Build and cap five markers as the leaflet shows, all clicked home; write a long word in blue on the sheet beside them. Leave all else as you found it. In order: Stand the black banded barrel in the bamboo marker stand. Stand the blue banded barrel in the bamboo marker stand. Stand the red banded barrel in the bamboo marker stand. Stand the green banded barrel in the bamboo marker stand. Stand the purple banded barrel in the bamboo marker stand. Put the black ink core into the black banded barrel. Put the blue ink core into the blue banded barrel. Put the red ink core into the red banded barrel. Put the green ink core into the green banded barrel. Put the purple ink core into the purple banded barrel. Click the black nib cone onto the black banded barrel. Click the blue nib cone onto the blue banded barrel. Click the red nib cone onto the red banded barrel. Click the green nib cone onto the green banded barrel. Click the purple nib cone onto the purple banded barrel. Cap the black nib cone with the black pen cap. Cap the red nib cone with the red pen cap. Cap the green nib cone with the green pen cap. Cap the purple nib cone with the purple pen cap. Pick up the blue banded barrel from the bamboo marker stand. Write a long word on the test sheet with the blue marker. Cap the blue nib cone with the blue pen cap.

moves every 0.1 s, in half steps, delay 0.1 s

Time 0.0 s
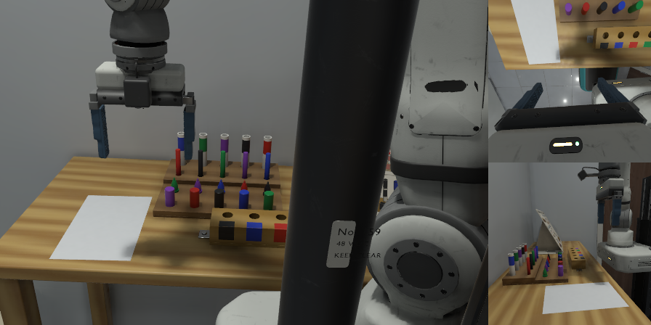C524 R467565396500600500600500505110e536463353

hold
B496500500
B487500500
B476500500
B466500500
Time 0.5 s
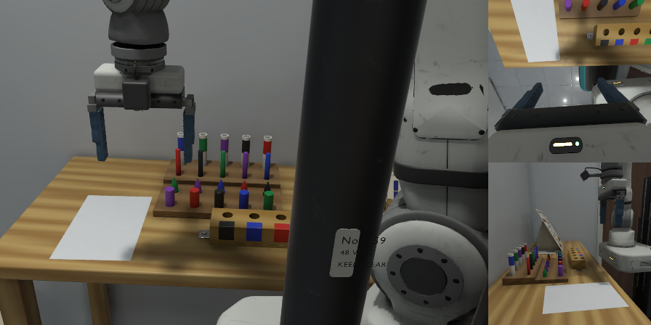C524 R467565390500600500600500505110e537463347

B459500500
B456500501
B457500501
B463500501
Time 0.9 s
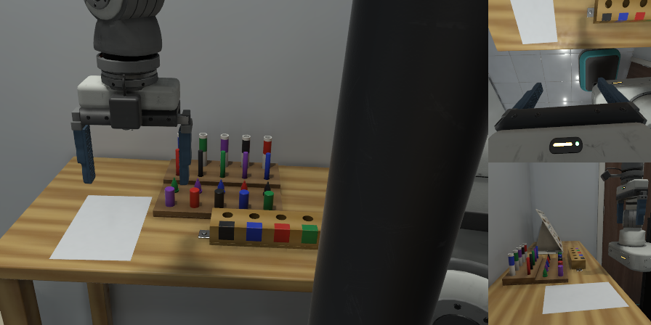C524 R468565374500600500600500505110e537463334

B473500501
B485500501
hold
hold
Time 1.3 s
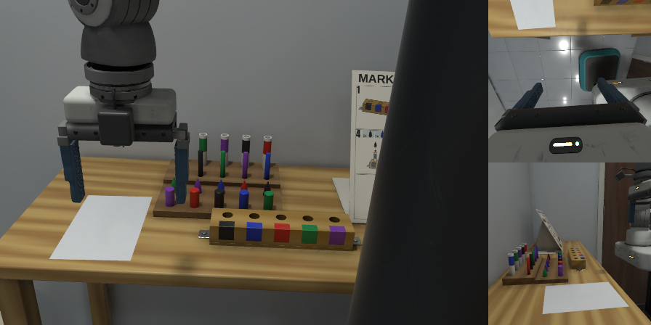C524 R468565365500600501600500505110e538463322

hold
hold
hold
R500500504500500500460 B500500500
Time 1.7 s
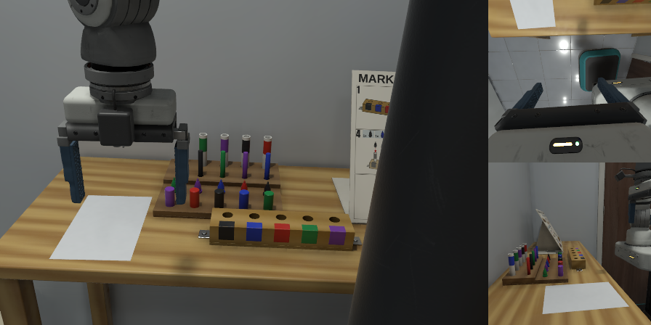C524 R468565365500600500600500505110e538463322

R508502524500500500460
R516504549502500501460
R524506578502502501460
R530506595503502499460
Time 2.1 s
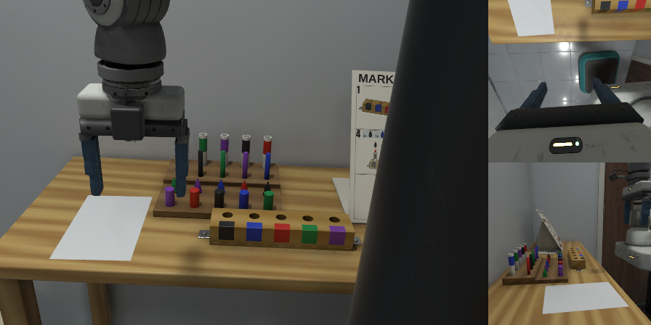C524 R470565372499600501600501505087e537463323

R534506603504502500460
R535508605504502500460
R535508605504502500467
R532508606504502500500
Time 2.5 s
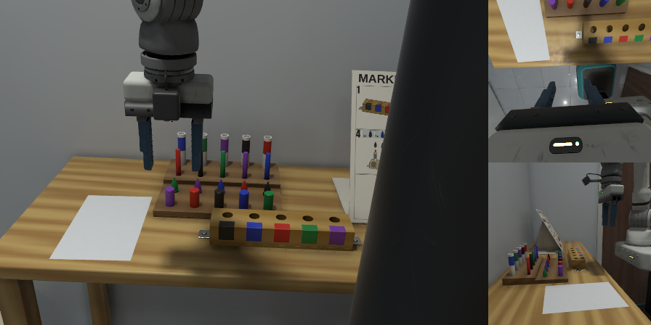C524 R477567394499600503600500503051e534465332

R533506605504502500500
R533506605504502500500
R533508605504502500500
R532508606504500500500
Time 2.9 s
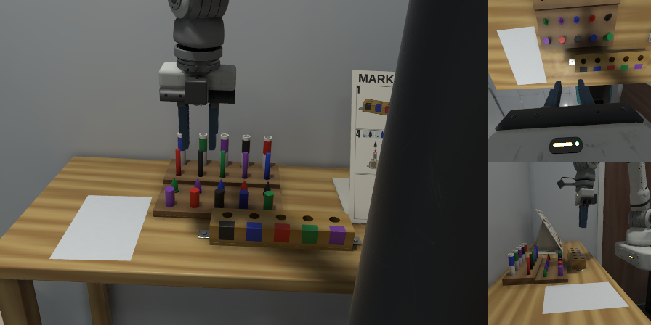C524 R484568417499600505600500502031e531468343

R534508607504500500500
R535508605504502500500
R533508605504502500500
R531508604506502500500
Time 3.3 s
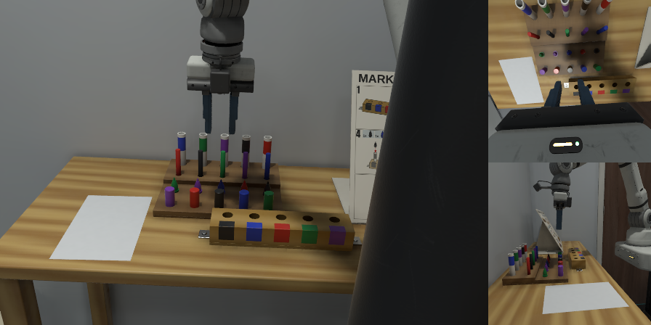C524 R492570440500600507600500501031e530474357

R533508605
R533508605504502500500
R533508605504502500500
R531510599504502500500
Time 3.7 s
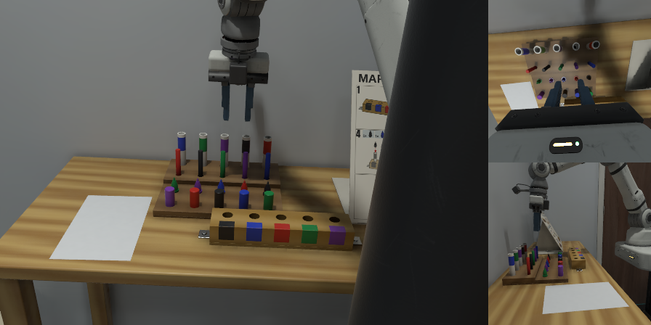C524 R499572462500600510600500500031e530483372

R523520573504502500500
R513530544
R506524517
R500512504
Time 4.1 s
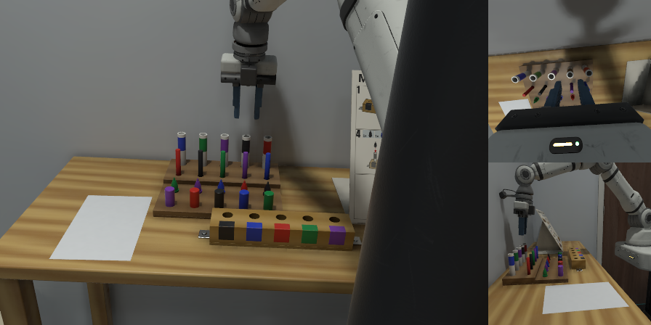C524 R503576476500599511600500499031e530493384

R498504499
R498502499
hold
hold
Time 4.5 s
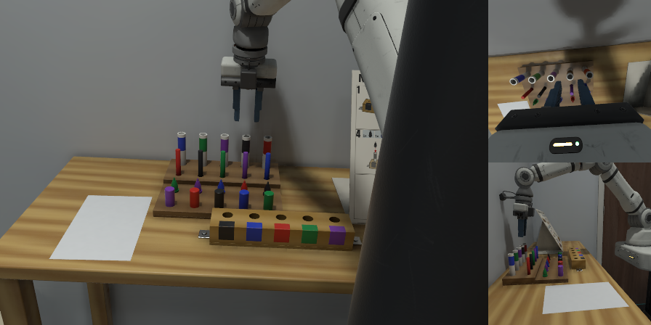C524 R503578476500599512600500499031e530494384

hold
R501520503
R502542507
R502554507
R500552504
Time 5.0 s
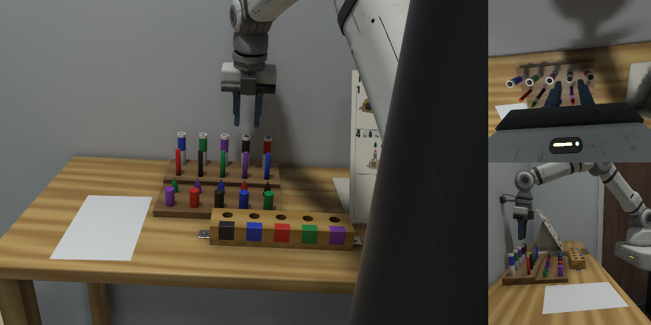C524 R503582477500599512600500499031e530496386

R502550501
R500544500
R500526500
hold
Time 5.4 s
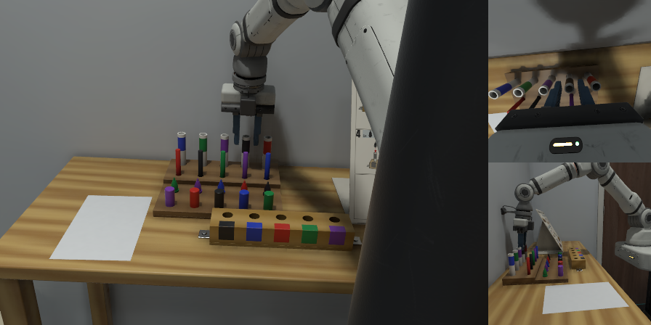C524 R503593478500599512600500499031e529500389

hold
R501500498500500500469
hold
hold
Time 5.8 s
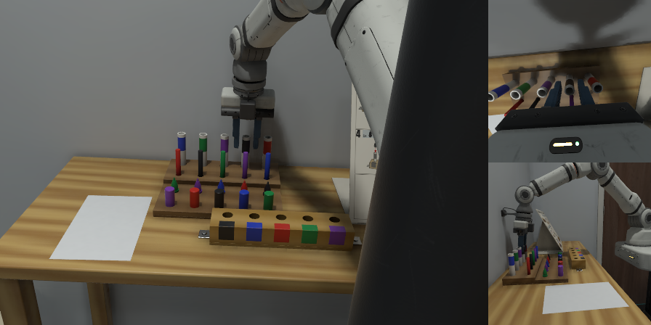C524 R503594478500599512600500499030e529500389

R500498500
hold
hold
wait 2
R500474500
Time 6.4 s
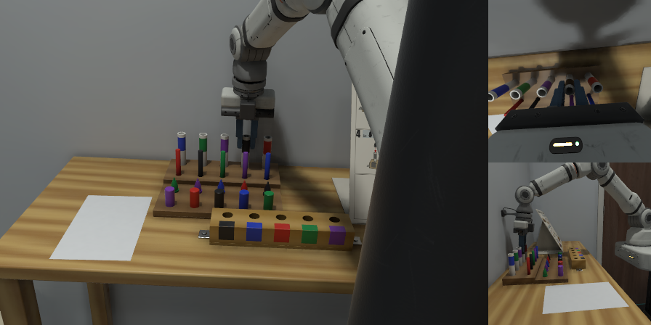C524 R503594478500599512600500499017e529500389

R500446500
R501416498
R498404493
R495416464
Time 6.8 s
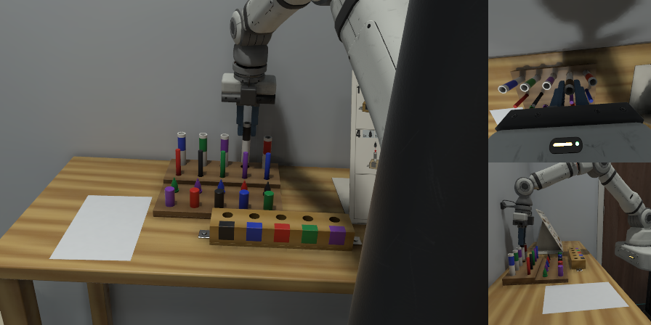C524 R503581477500599512600500499017e530495385

R490440430
R489470406
R488492397
R486502392
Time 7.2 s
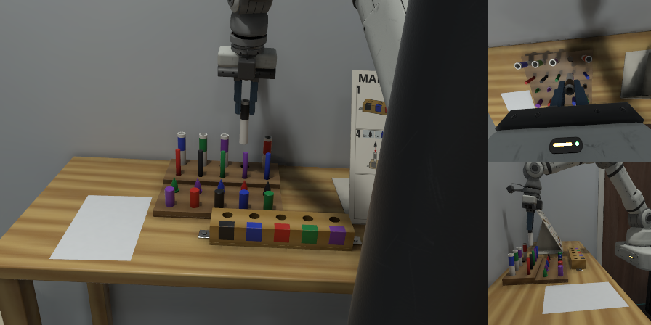C524 R502570465500599512600500499017e531485374

R486502392
R486504390
R488504392
R487508394
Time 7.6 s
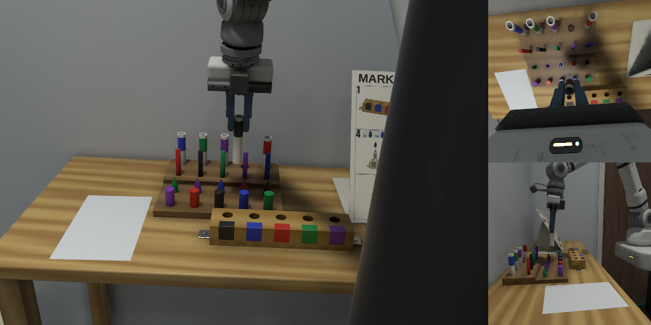C524 R498571438500599513600500499017e533472353

R487514401
R490530430
R496542464
R500536489
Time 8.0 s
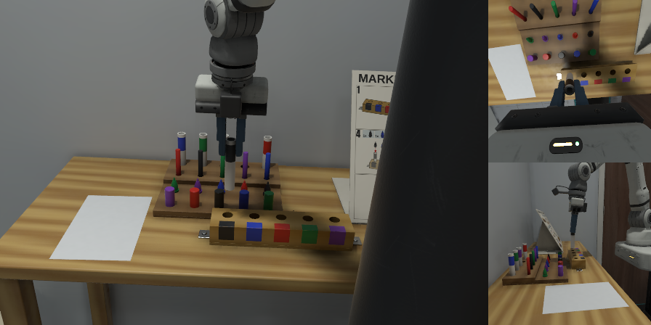C524 R496575421500599513600500499017e534468345

R499518497
R501504498
hold
R500500500
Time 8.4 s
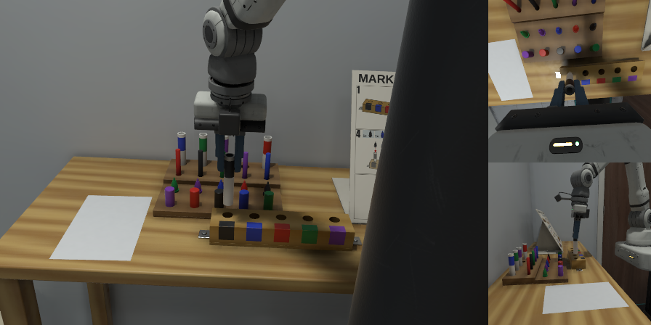C524 R496580420500599512600500499017e533469347

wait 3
R500502500
R499506497
R500508496
R500508496
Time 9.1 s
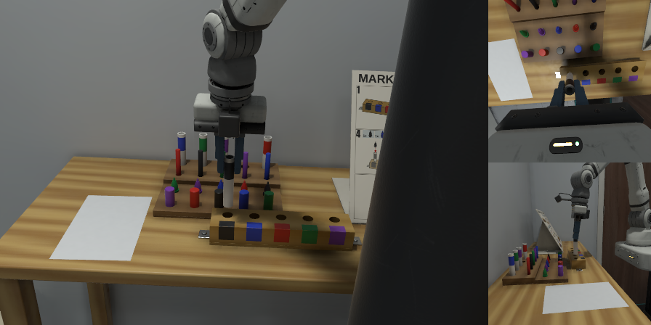C524 R496581419500599512600500499017e533469347

R499510497
R498510499
R500510500
R500510500
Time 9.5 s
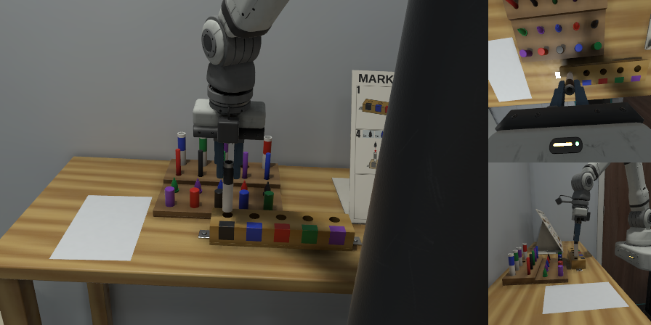C524 R496583419500599512600500499017e533469348

R500510500
R500510500
R501510498
R501510498
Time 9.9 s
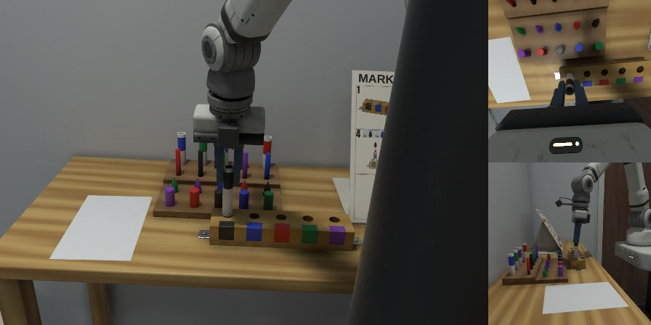C524 R496585419500599512600500499017e532470349

R500508500
hold
hold
hold
R500512500
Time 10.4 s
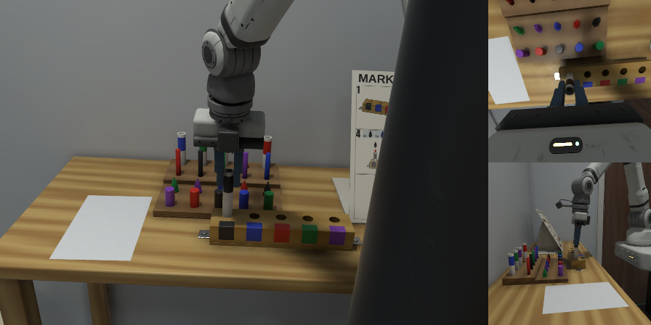C524 R496587419500599512600500499017e531470350

R500528500
R500532500
R500528500500500500513
R501516498
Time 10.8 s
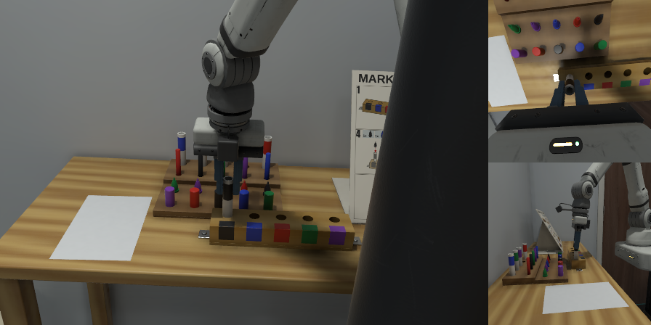C524 R496591419500599512600500499017e530472352

hold
hold
hold
hold
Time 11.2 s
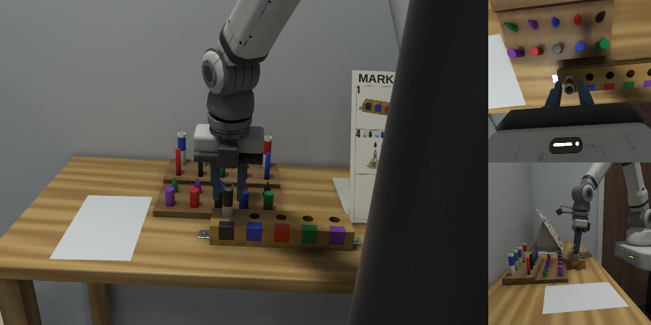C524 R496594419500599512600500499030e529472353

R500476500
R499454504
R490446522
R478454547
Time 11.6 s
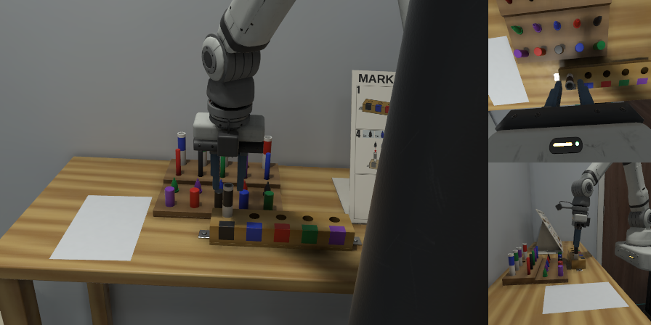C524 R496587419500599512600500499030e531471351

R466472573
R458488587
R456496592
R455496594
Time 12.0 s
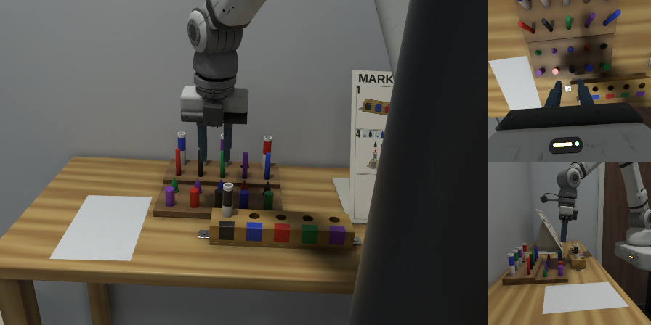C524 R488582435500599511600500499030e527475358

R456496592
R456496592
R455496594
R455494594
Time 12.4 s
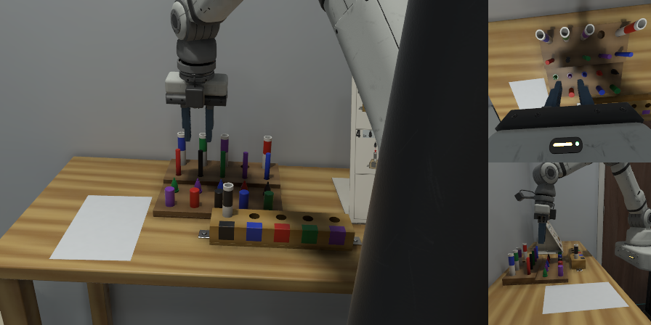C524 R478580456500599511600500499030e520487372

R455496594502498501500
R458498589
R469512565
R481526538
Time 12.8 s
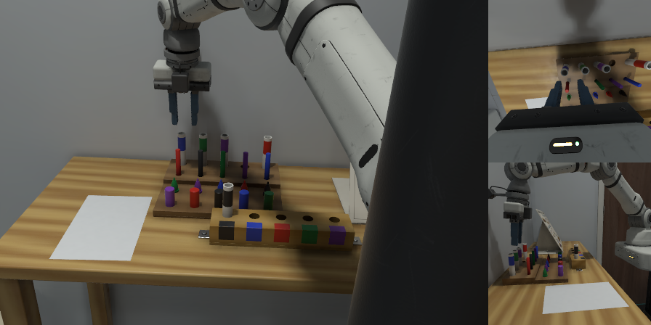C524 R469580475500599511600500499030e513505386

R492522516
R496510505
R498502499
hold
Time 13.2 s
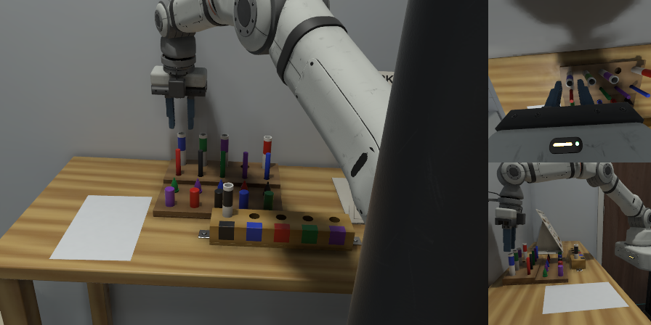C524 R467584478500599512600500499030e511513391

R500500500
hold
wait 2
R501518498
R501538498
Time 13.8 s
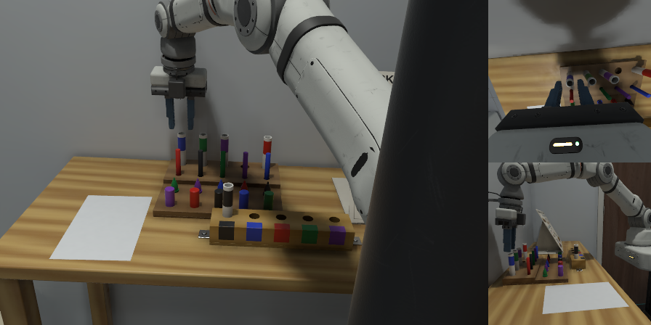C524 R467584478500599512600500499030e511512391

R501546498
R500540500
R500522500
hold
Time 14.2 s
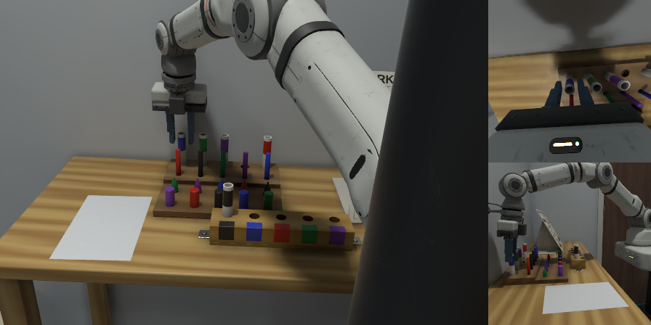C524 R467594478500599512600500499030e510515392

hold
R501500498500500500470
hold
hold
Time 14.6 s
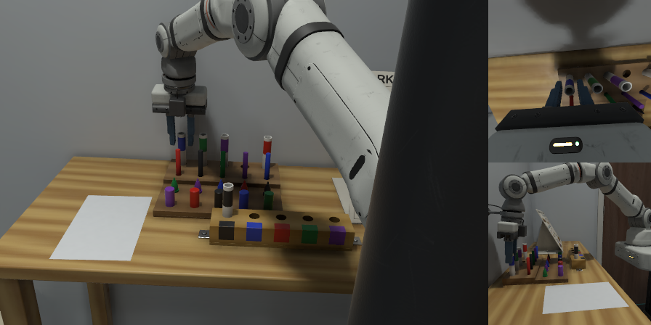C524 R467594478500599512600500499024e510515392

R500498500
hold
hold
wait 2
R500472500
